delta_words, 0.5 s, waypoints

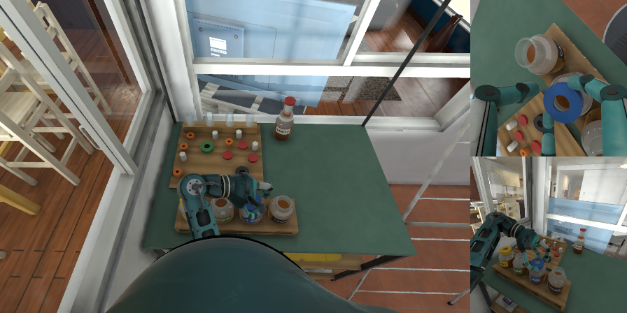R 72 654 295, 52 85 12, -82 53 -19, 53, tips 0 -25 148, 33 19 152, -35 20 152. Base. Head -8 55. Camera 819, 0 82 57, 100 0 0

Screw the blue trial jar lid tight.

R right 1 up 1 cw 5 close 15t500499501i483490494m520489494 E501500
